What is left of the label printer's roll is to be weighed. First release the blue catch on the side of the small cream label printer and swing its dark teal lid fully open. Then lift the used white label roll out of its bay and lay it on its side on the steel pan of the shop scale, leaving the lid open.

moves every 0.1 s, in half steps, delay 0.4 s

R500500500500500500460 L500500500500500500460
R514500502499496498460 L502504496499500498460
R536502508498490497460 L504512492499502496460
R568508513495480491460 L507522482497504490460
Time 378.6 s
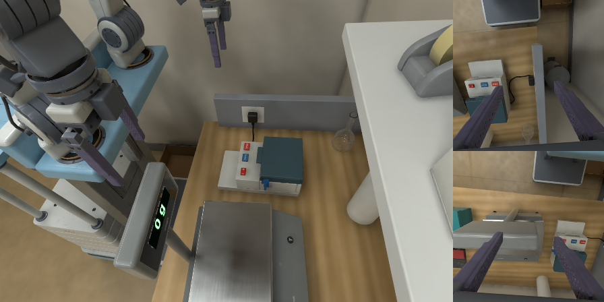C552 R448579310500600500516500599080e388502351 L481602415500600500516500599080e419503435

R599514520493470488500 L509532475495506486460
R617522524491464485500 L513540467492506483500
R624528526491460485500 L516548462491508479500
R619534527491458482500 L518554458490508477500
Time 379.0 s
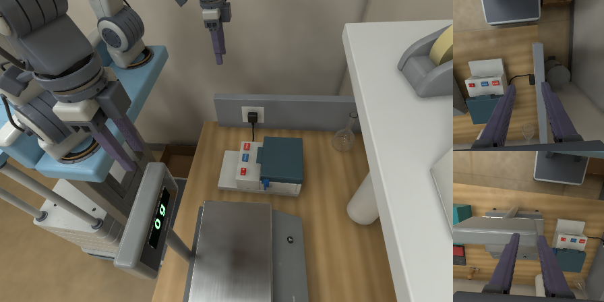C552 R451579311501600499512501599014e389502350 L481603414501600500516500599025e419503435

R612538528491456482500 L519556455489510476500
R602544528490456480500 L520556454489510476500
R593550529488456481500 L520556454489510476500
R582558528488456481500 L520554454489510476500
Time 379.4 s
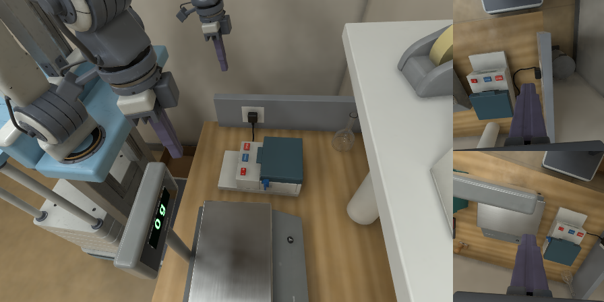C552 R469583315509599495493505600000e397502346 L483610409511599496520502598000e420504434

R574562527488456481500 L517554454487510477500
R564566527487456483500 L517554454486510475500
R555570526485458481500 L517554454486510475500
R546576527484458482500 L517554454488508474500
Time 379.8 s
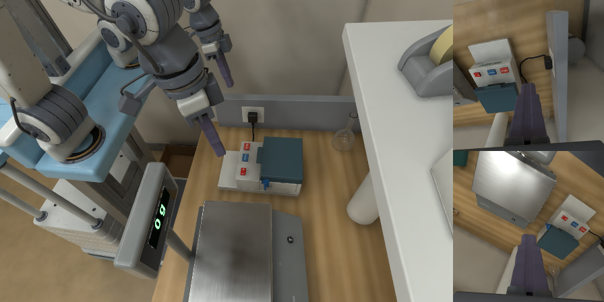C552 R486591319521598493469513594000e406504344 L487619401524596489526505596000e424505431

R538582526484458482500 L518554451489508476500
R528586526482458483500 L517552449491508475500
R519590525482458483500 L518552451492508473500
R512594526482460483500 L516550452495508474500
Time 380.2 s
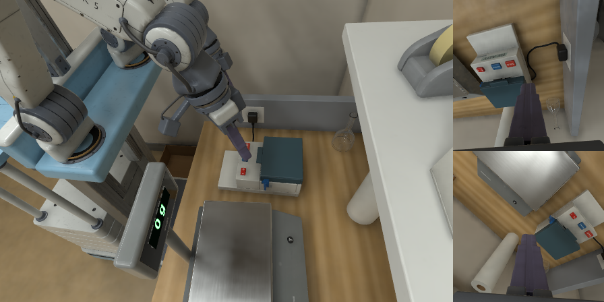C552 R497602324532594492449524582000e413505343 L490628394536591480532508594000e431508426

R507598525479460483500 L515550453496508472500
R498604524481460482500 L516550452496508472500
R492608526481460482500 L515550451494506472500
R485612529485458481500 L517548449492506473500
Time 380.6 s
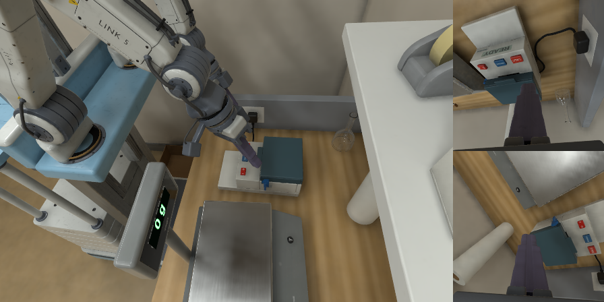C552 R502616328542590492434537565000e421508343 L493637385548584474538507592000e440513417

R479616529488458481500 L514546449492508473500
R478614527491460482500 L512542453493508475500
R482610526489466483500 L510538457494506479500
R491596525491472485500 L509530465495504484500
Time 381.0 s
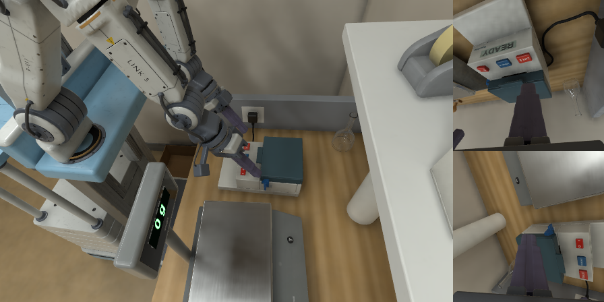C552 R502634332553585493425550544000e432514342 L495645377559575470542503591000e448523405

R500578520491480489500 L508522474496504488500
R505554514 L504516482498502491500
hold
hold
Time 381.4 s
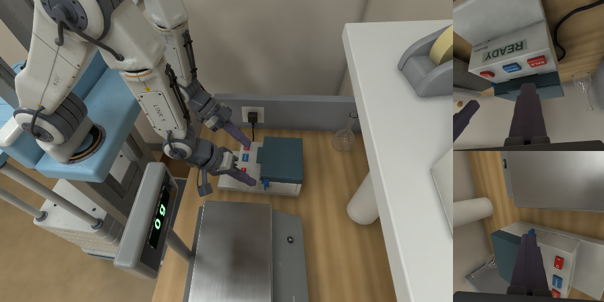C552 R498652336561579500423559524000e449527338 L497652370567565465546501589000e454536394

hold
hold
R513508500 L506504498
R526516501 L511508494
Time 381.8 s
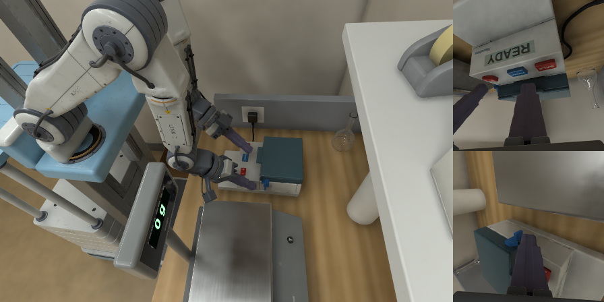C552 R499661338564577502424563517000e458538337 L498655367569562463547500588000e455542390

R533520500 L517512492
R533514497 L517516492
R529508498 L517516492
R526504498 L515514491
L514510492
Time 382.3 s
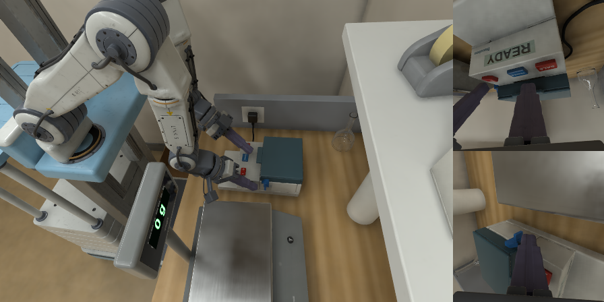C552 R501662338564577502424563517000e459540337 L499655366570562463547500588000e455543389

R510502500 L512502493
L512486496500502500500
L513466497500504500500
R500500500 L520444497500506500500
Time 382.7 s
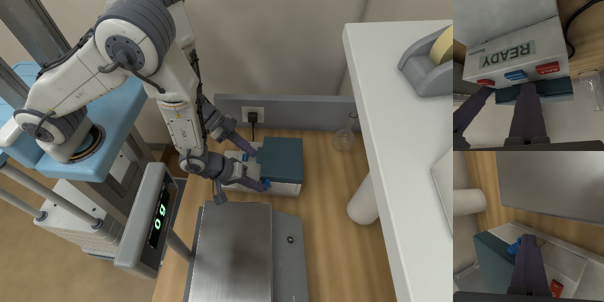C552 R506664338564577502424563517000e460542337 L502658365570562463547499588000e457545389

R494498499 L531428494500508500500
R487496500 L545416493504510505500
R480494500 L558410491507510510500
R474488499 L571410488508510514500
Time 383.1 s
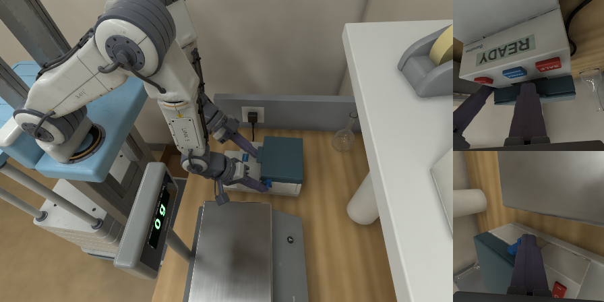C552 R506664338564577502424563517000e460542337 L503657364569562463548499588000e457544390

R469484499498500501500 L583416487509508515500
R466478496498500504500 L593428487511506517500
R467472493499500508500 L603440486512502519500
R470468490499500511500 L609458484512496519500
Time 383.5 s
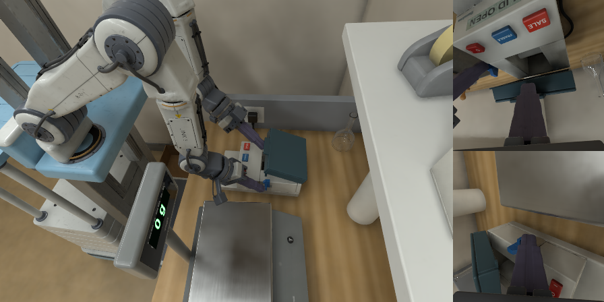C552 R505664338564577503424563517000e460542337 L510644363566564460552499585000e454532399

R475466491497500512500 L613474486512494516500
R478470491497500512500 L603490486509492515500
R482474493497500510500 L591500488508494514500
R486480495499502508500 L573506490506496511500
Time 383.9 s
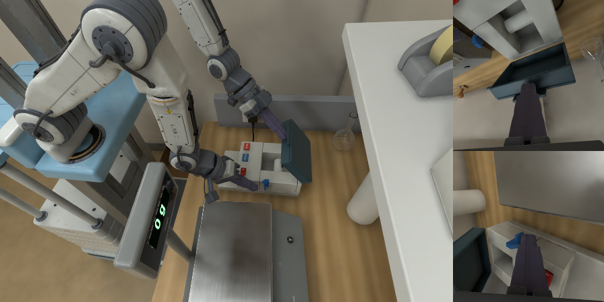C552 R500661338563578502423562516000e457537337 L522633361559571461555500583000e453526408

R490484497 L555508493505496506500
R494490499498500504500 L534506494
hold
hold
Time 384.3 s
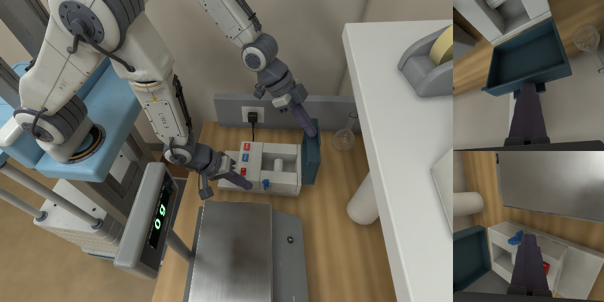C552 R496655336557582501419557516000e452530337 L542629358552580469552500585000e460532407

L500500500500500500500
L500500500
hold
hold
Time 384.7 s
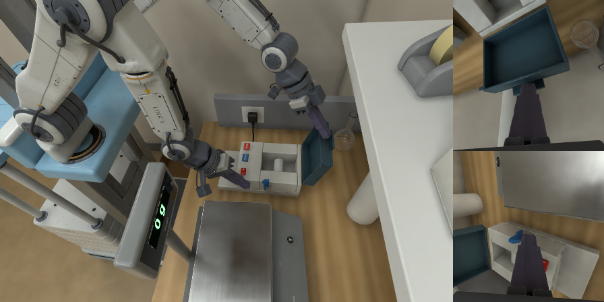C552 R494653336555583500418555515000e449528338 L549630357550582471551499586000e464538406

R510494507499502506540 L486484511
R522488519498502514540 L469466526
R540482535498502524537 L451446555503500500500
R551480549497500532500 L443440584506498501500
R559482558499500538500 L446446610508498501500
R562486564504500542500 L453456629511496501500
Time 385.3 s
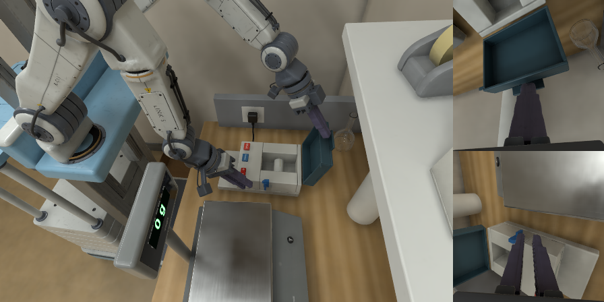C552 R495653336554584499417553516028e449527338 L548629358550582471551499586000e464537406

R563498565506500544500 L458464638515496503500
R560510565503500543500 L460468642515496503500
R559522563502500542500 L461468643515496503500
R554528557500500540500 L462470638515496503500
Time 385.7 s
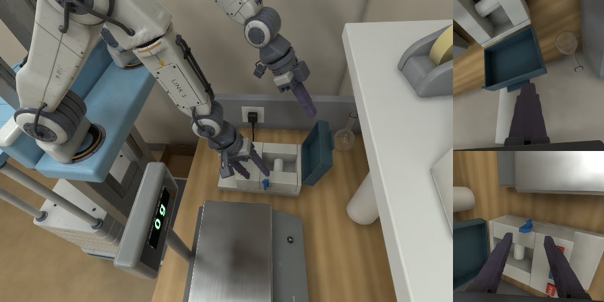C552 R504650344538593498409538515050e448525345 L540620371550582474550497586000e456525413

R545528546500500533500 L469474617514498505500
R534524534499500526500 L477480588512498503500
R521516521 L486488554
L492496526
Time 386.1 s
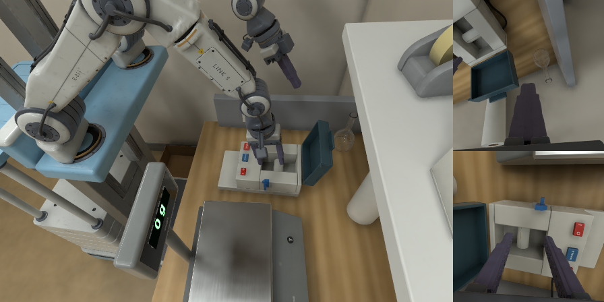C552 R514652354514599500402514516050e455532351 L533614394550585482548491587000e448516424

hold
hold
hold
hold
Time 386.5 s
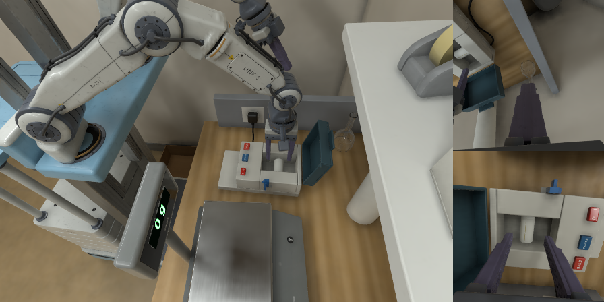C552 R519656359501600500401501516050e463545355 L530611407549586487548486587000e442512430

R500516500
R500536500 L500500500
R500558500
R500568500500498500500
R500566500
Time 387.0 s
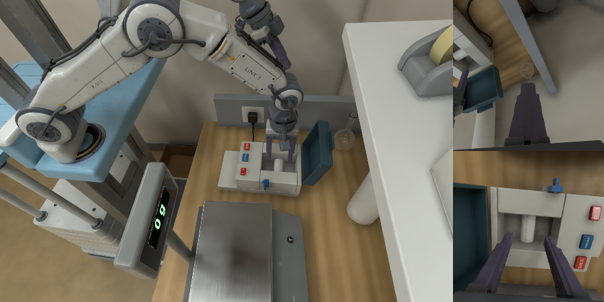C552 R519656360500600500401500516050e463545355 L529611409549587488547486587000e442511431

R500558500
R500548500
R500538500
R500524500
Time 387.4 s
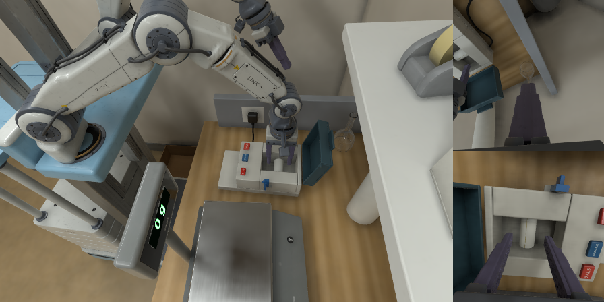C552 R520664360500600500401500516050e466550355 L529611409549587488547486587000e442511431

R500512500
hold
hold
R500500500500500500473
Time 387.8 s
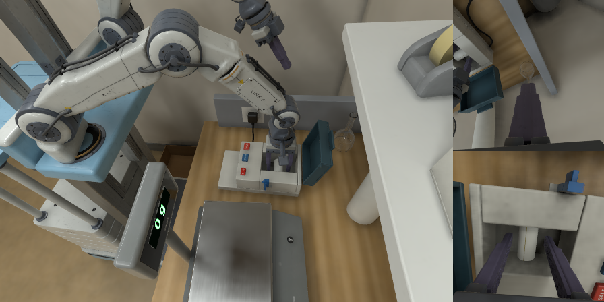C552 R520672360500600500401500515050e468556355 L529611409549587488547486587000e442511431

hold
hold
hold
hold
